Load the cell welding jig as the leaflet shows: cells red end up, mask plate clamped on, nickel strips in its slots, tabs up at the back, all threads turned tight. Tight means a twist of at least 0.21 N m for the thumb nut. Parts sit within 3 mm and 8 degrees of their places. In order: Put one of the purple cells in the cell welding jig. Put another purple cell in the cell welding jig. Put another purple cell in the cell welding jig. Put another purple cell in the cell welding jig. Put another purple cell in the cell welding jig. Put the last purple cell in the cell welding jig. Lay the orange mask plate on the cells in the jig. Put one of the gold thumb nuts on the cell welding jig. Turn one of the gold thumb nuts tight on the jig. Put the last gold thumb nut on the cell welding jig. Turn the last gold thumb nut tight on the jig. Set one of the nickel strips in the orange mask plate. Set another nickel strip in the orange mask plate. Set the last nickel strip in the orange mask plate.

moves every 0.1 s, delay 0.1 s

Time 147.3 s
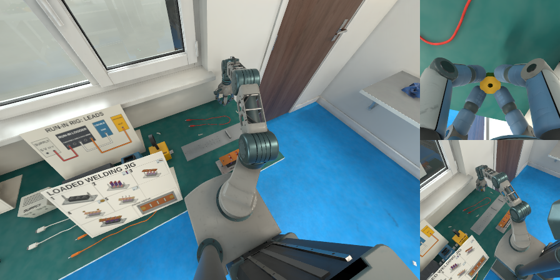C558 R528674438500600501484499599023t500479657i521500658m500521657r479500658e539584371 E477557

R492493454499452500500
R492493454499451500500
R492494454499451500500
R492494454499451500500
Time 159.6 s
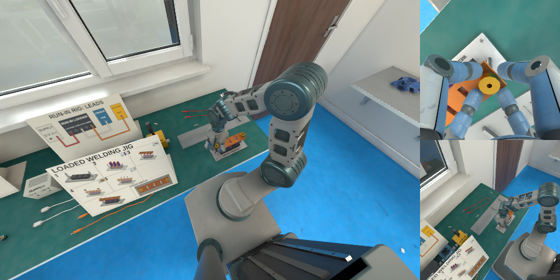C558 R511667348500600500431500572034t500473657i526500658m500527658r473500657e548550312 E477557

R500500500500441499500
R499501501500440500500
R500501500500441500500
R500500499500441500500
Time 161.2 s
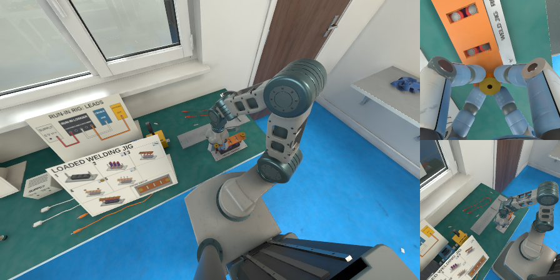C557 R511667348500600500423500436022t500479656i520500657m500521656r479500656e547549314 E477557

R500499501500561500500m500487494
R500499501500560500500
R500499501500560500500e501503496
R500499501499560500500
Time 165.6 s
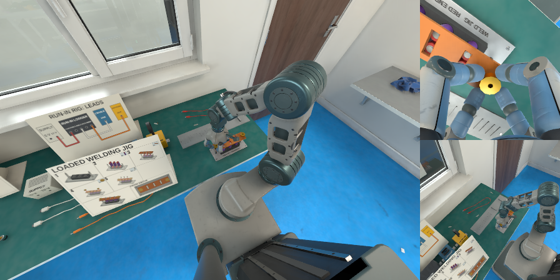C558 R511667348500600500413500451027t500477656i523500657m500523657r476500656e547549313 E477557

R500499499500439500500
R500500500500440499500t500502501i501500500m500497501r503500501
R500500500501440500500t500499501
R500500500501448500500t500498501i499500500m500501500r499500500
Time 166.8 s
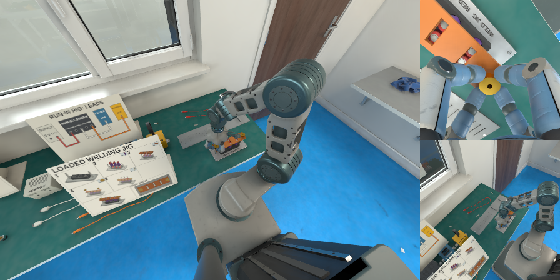C558 R512667348500600500403500474023t500479656i521500656m500521656r479500656e547549313 E477557

R500499500500560500500
R500499501500560500500
R500499500500560500500
R500499500500561501500e502503496
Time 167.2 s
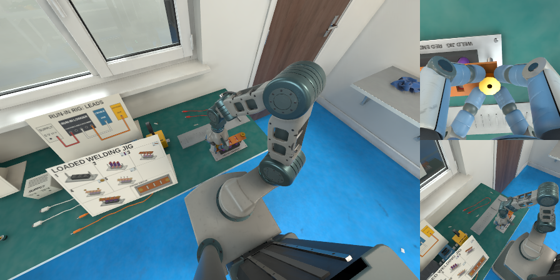C557 R511667348501600500419500559023t500479656i521500656m500521656r479500656e547550313 E477557

R500499500500561501500
R500499500500560500500
R500499500500560500500
R500499500500560500500
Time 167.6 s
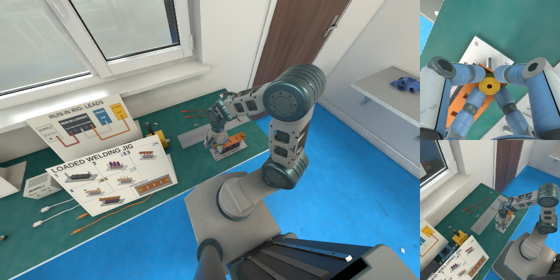C558 R511667348500600500495500600023t500478656i520500656m500521656r479500656e548551312 E477557

R500499500500560500500e501503495
R500499500500560500500
R500498500500560501500
R500499500500560501500
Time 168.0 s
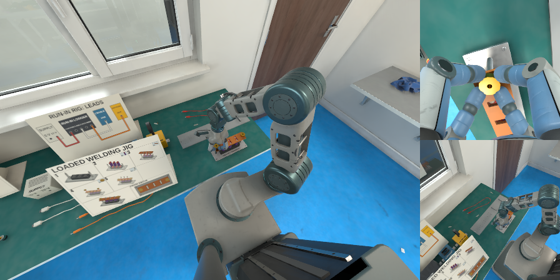C558 R511667348500600500574500567023t500478656i520500656m500521656r478500656e548552311 E477557

R500499499500560500500
R500499499500560500500t500504498i490500495m500491496r509500496
R500499500500560500500t500501500i497500499m500497499r503500499e500504493
R500498500500556500500t500499500i501500500m500501500r499500500
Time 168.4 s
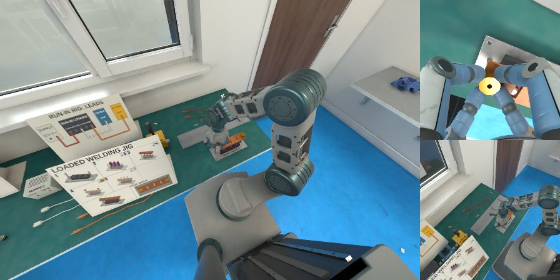C558 R512667348500600500599500484024t500478656i521500656m500521656r478500656e548553309 E477557

R500499500500536500500t500499500i501500500m500501500r499500500
hold
R500500499500502500500
hold
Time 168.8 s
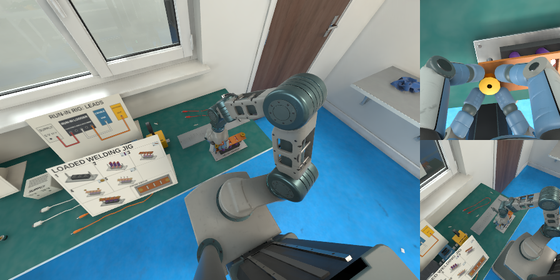C557 R511667348500600500589500454027t500477656i522500657m500523657r477500657e548553308 E477557

R500500500m500499499
R500500500500496500500
R500500500500475500500
R500500500500453500500
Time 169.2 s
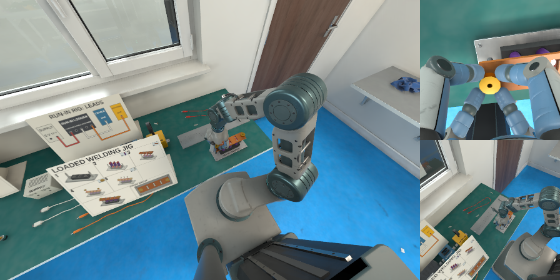C557 R512667348500600500595500468026t500477656i523500657m500522656r477500656e548553309 E477557

R499500501500442500500t500501500i499500499
R500500500500440500500
R500500500500440500500
R500500500500440500500e500499500
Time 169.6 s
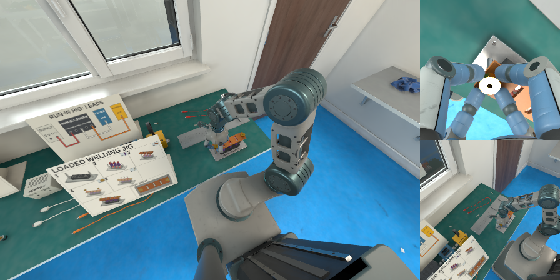C557 R511667348500600500586500551026t500477656i522500656m500523656r477500656e548552311 E477557

R500500500500440500500
R500500500500440500500
R500500500500440500500
R500500500500440500500
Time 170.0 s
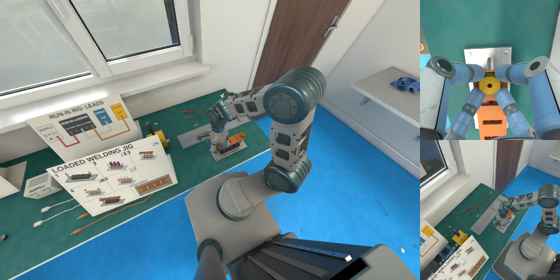C558 R511667348500600500514500599026t500477656i522500656m500522656r477500656e548551311 E477557

R500499500500440500500
R500500500500440500500
R500500500500440500500t500501499e500500500
R500500500501440500500
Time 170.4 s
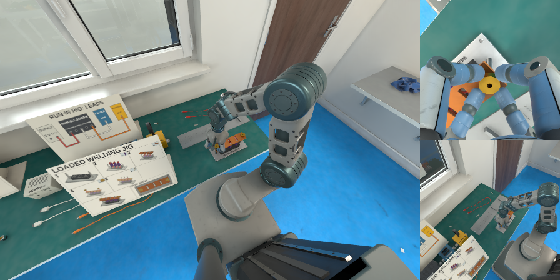C558 R511667348499600500432500573026t500477656i522500656m500522656r477500656e548550313 E477557

R500500500501440500500
R500500501500440499500
R500500500500440499500
R500500500500440500500
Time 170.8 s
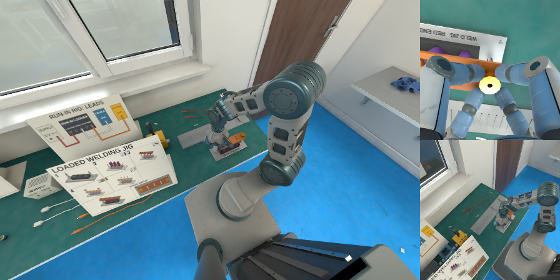C557 R511667348500600500400500494026t500477655i522500656m500522656r477500656e547549314 E477557

R500500500500440500500i499500500
R500500500500440500500e500501499
R500500500501440500500
R500500500501440500500t500496502i502500501m500503502r503500501
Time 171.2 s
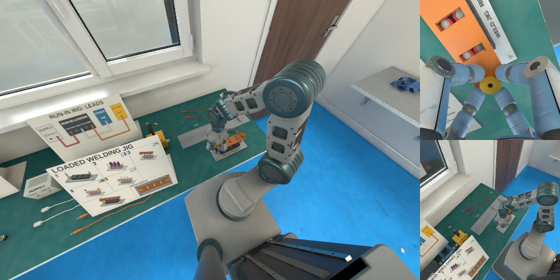C557 R511667348500600500442500419026t500478655i522500656m500523656r477500656e547549314 E477557

R499500501500440500500t500495502
R500500500500448500500t500498501i499500500m500501500r499500500
R501499499500489500500t500505499i492500497m500492497r505500497
R501500500500533500500t500509496i486500494m500486494r511500494
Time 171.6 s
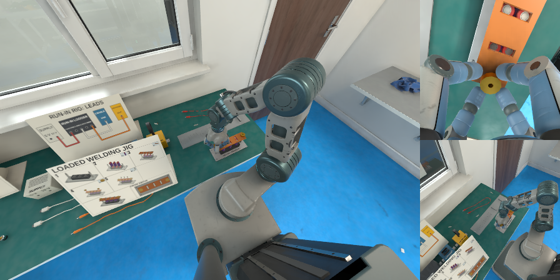C557 R511667348500600500498500400028t500475657i522500657m500523656r478500657e547549314 E477557

R500500500500556500500t500509496i486500494m500486494r513500494
R500500501500561500500e501503497
R500500501500561500500t500505498
R500499500500560500500
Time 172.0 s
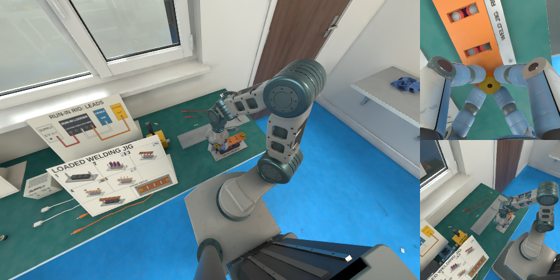C557 R511667348500600500423500436022t500479655i520500656m500520656r479500656e547549314 E477557

R500500501500560500500
R500500501500560500500
R500499501500561500500
R500499501499561500500e501503497
